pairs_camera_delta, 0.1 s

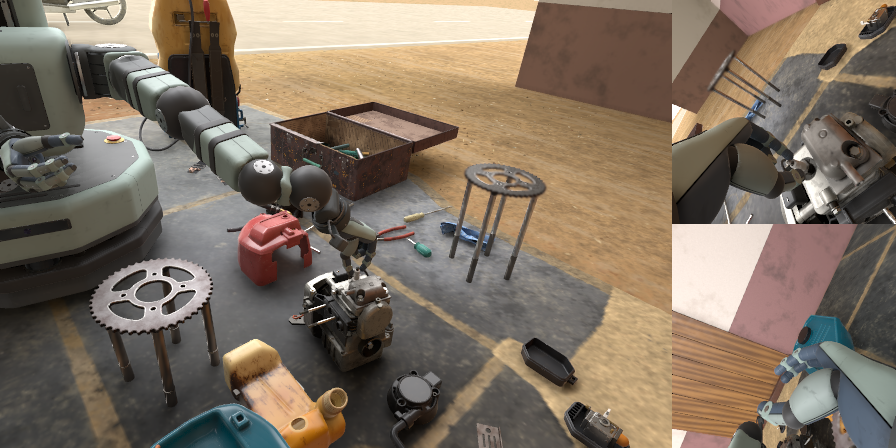R -359 -96 557, 97 -20 -11, 9 79 -61, 34, tips 13 16 105, 19 63 105, 6 62 105, -9 34 55. L 38 81 760, -5 87 50, -83 24 -50, 6, tips 12 -26 104, 13 -53 105, 6 -37 62, -8 -34 55. Camera 646, 6 -86 -51

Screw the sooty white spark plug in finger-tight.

R: position x=+0 y=+0 z=+0 rotation rx=+0.0 ry=+0.0 rz=+0.0 grip=-1 thumb thumb_x=+0 thumb_y=-1 thumb_z=+0 index index_x=+0 index_y=+0 index_z=+0 middle middle_x=+0 middle_y=+0 middle_z=+0 ring ring_x=+0 ring_y=+0 ring_z=-1 | L: position x=+0 y=+0 z=+1 rotation rx=+0.2 ry=+0.0 rz=+0.2 grip=-1 thumb thumb_x=+0 thumb_y=+0 thumb_z=+0 index index_x=+1 index_y=+0 index_z=+0 middle middle_x=+0 middle_y=+0 middle_z=+1 ring ring_x=+0 ring_y=+0 ring_z=+0
